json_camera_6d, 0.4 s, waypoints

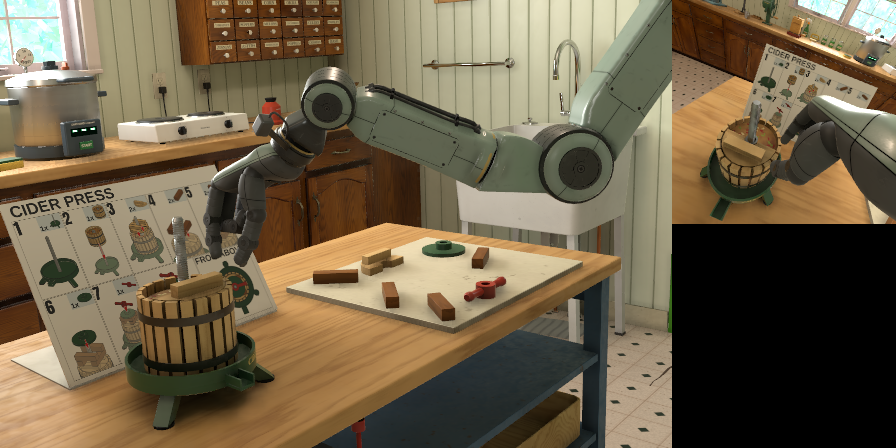R -153 37 1132, -18 98 1, -72 -14 68, 19, tips 19 29 149, 20 83 150, 8 53 89, -13 49 80. Base. Camera 482, -5 -97 -23
{"arm": {"position": [-0.153, 0.037, 1.132], "rotation": [-0.666, -0.114, -0.737, -0.723, -0.144, 0.676], "gripper": 0.019, "thumb": [0.019, 0.029, 0.149], "index": [0.020, 0.083, 0.150], "middle": [0.008, 0.053, 0.089], "ring": [-0.013, 0.049, 0.080]}, "base": [0.000, 0.000, 0.000]}

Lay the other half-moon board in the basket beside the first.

{"arm": {"position": [-0.084, 0.028, 1.280], "rotation": [-0.665, -0.131, -0.736, -0.723, -0.133, 0.677], "gripper": 0.024, "thumb": [0.019, 0.026, 0.149], "index": [0.020, 0.086, 0.150], "middle": [0.008, 0.052, 0.089], "ring": [-0.013, 0.049, 0.080]}, "base": [0.000, 0.000, 0.000]}
